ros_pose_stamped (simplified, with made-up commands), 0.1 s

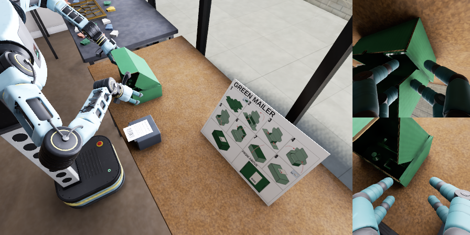R 413 -163 903, 49 39 -78, 54 -84 -8, 60, tips 18 -38 131, 19 38 131, -19 39 131, -19 -39 131. L 464 125 888, 47 -51 -72, 49 83 -27, 41, tips 18 28 131, 19 -28 131, -19 -10 130, -19 5 128. Base. Camera 271 -880 1629, 28 54 -79, 88 -47 -1
right_pose: {position: {x: 0.4126, y: -0.1629, z: 0.9030}, orientation: {x: -0.909, y: -0.251, z: -0.305, w: 0.129}}
right_gripper: {position: 0.0598}
right_thumb: {thumb_x: 0.0184, thumb_y: -0.0379, thumb_z: 0.1313}
right_index: {index_x: 0.0186, index_y: 0.0381, index_z: 0.1309}
right_middle: {middle_x: -0.0186, middle_y: 0.0385, middle_z: 0.1314}
right_ring: {ring_x: -0.0186, ring_y: -0.0387, ring_z: 0.1313}
left_pose: {position: {x: 0.4638, y: 0.1250, z: 0.8883}, orientation: {x: 0.196, y: 0.907, z: -0.217, w: 0.304}}
left_gripper: {position: 0.0405}
left_thumb: {thumb_x: 0.0185, thumb_y: 0.0284, thumb_z: 0.1310}
left_index: {index_x: 0.0186, index_y: -0.0283, index_z: 0.1312}
left_middle: {middle_x: -0.0186, middle_y: -0.0102, middle_z: 0.1301}
left_ring: {ring_x: -0.0186, ring_y: 0.0053, ring_z: 0.1276}
base: {forward: 0.0000, left: 0.0000, turn_left: 0.000}

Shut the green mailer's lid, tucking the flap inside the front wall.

right_pose: {position: {x: 0.4137, y: -0.1841, z: 0.9236}, orientation: {x: -0.894, y: -0.330, z: -0.284, w: 0.103}}
right_gripper: {position: 0.0606}
right_thumb: {thumb_x: 0.0184, thumb_y: -0.0373, thumb_z: 0.1309}
right_index: {index_x: 0.0186, index_y: 0.0385, index_z: 0.1310}
right_middle: {middle_x: -0.0186, middle_y: 0.0378, middle_z: 0.1314}
right_ring: {ring_x: -0.0186, ring_y: -0.0380, ring_z: 0.1315}
left_pose: {position: {x: 0.4636, y: 0.1240, z: 0.8875}, orientation: {x: 0.197, y: 0.907, z: -0.218, w: 0.302}}
left_gripper: {position: 0.0410}
left_thumb: {thumb_x: 0.0184, thumb_y: 0.0288, thumb_z: 0.1309}
left_index: {index_x: 0.0186, index_y: -0.0289, index_z: 0.1313}
left_middle: {middle_x: -0.0186, middle_y: 0.0038, middle_z: 0.1235}
left_ring: {ring_x: -0.0186, ring_y: -0.0033, ring_z: 0.1240}
base: {forward: -0.0001, left: 0.0000, turn_left: 0.000}
